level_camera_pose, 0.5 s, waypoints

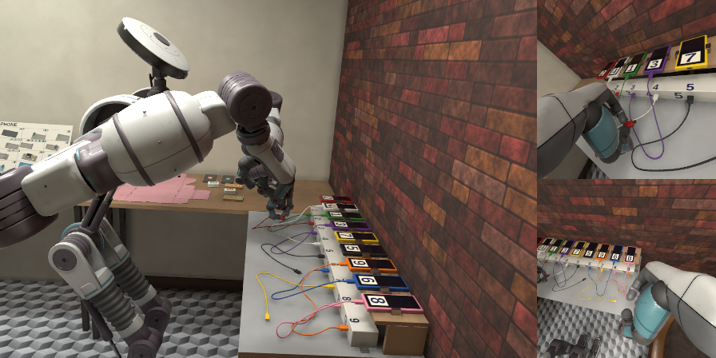R -7 290 876, -35 80 48, 90 42 -4, 10, tips 24 37 133, 26 80 135, 9 55 93. L 80 583 1463, 3 100 2, -69 4 -72, 0, tips 24 -45 133, 27 -72 136, 9 -56 79. Base. Camera 707, 2 28 96, 100 -6 0
R498572469465580548590542496010t500500500i500500500m500500500 L520646616503600502431504428000t500500500i500500500m500500500 B500500500

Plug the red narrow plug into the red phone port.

R498572469465580548591542496010t500499500 L532639660501600503481504402000t503479487i505522486
